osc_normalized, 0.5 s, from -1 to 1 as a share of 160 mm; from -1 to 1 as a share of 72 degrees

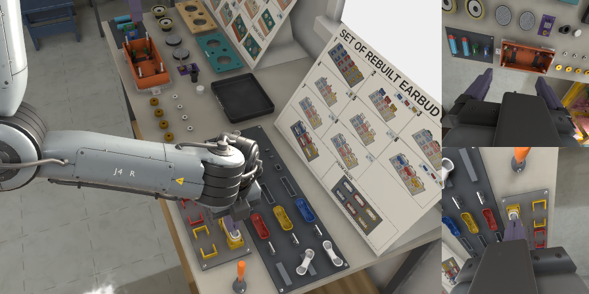R 266 -382 817, 0 0 -100, -100 0 0, 3. L 240 270 945, 0 0 -100, 0 -100 0, 94. Base. Camera 87 -785 1552, 24 61 -75, 93 -36 0

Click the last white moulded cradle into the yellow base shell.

[-0.006, 0.004, -0.049, 0.000, 0.000, 0.000, 0.86, 0.000, 0.000, 0.000, 0.000, 0.000, 0.000, -1.00, 0.000, 0.000, 0.000]
